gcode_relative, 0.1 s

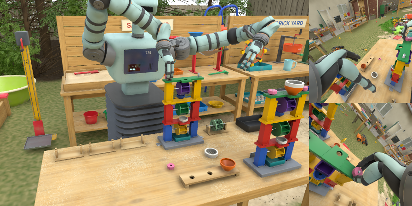R 380 37 329, 0 0 -100, 98 -17 0, 19, tips 9 22 104, 19 54 106, 4 54 105. L 476 334 381, -27 -42 -87, -84 54 0, 81, tips 13 10 103, 18 -89 104, 3 -90 105. Base. Camera 1275 -373 594, -87 34 -37, 36 93 1

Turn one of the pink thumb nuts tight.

T1 G91 G1 X0.3 Y0.8 Z0.2 A0.0 B0.0 C0.0 S6.3
T1 M100 (thumb) -5.7 -14.0 4.0
T1 M100 (index) 0.9 10.0 3.1
T1 M100 (middle) -0.9 4.0 2.0
